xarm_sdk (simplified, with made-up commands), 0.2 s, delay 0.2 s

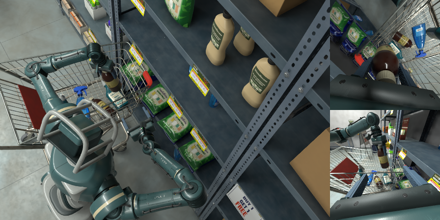R 341 108 1030, 18 95 -25, 96 -12 24, 98. L 373 409 958, 22 -12 -97, -56 80 -22, 67. Base. Camera -58 -551 2522, 32 36 -88, 82 -56 7
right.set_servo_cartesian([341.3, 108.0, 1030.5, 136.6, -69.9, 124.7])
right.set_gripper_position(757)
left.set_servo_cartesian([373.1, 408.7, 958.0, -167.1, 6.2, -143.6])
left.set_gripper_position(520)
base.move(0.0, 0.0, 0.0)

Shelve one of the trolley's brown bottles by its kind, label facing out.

right.set_servo_cartesian([338.7, 173.4, 1010.7, 117.0, -69.8, 141.5])
left.set_servo_cartesian([356.6, 330.8, 1010.7, -164.4, -0.6, -125.4])
left.set_gripper_position(437)
base.move(0.0, -0.2, 0.0)
